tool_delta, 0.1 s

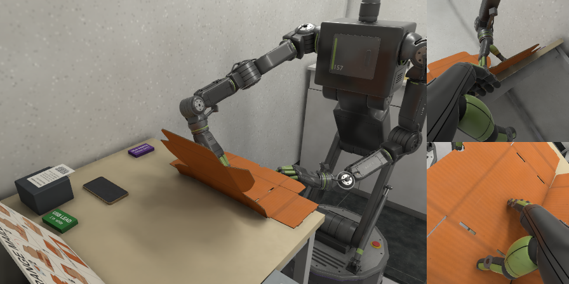R -26 586 976, -20 97 13, 75 24 -62, 96, tips 25 16 125, 24 138 104, 5 153 103, -16 136 107, -38 123 85. L 220 670 996, -84 54 0, 54 84 -1, 67, tips 15 -6 124, 21 -88 125, 4 -88 125, -12 -89 122, -27 -91 109. Base. Camera 1402, -1 44 90, 100 2 0

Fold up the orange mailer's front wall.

R503499515510503500500t499498500i500494505m497486513r501492506l500500500 L499501501500500500501t500500500i500499500r500500500l500500500 B500500500
